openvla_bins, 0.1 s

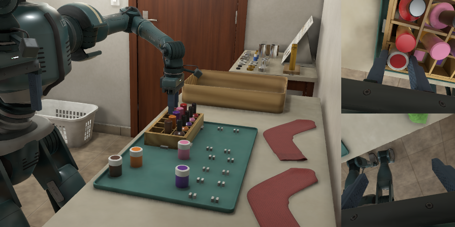R -293 -1 737, -2 94 33, -46 29 -84, 110. L 9 -17 1414, -1 94 34, -30 32 -90, 35. Base. Camera 520, 2 -94 -33

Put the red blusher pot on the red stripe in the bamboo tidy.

128 128 128 128 128 128 255 128 128 128 128 128 128 104 128 128 128
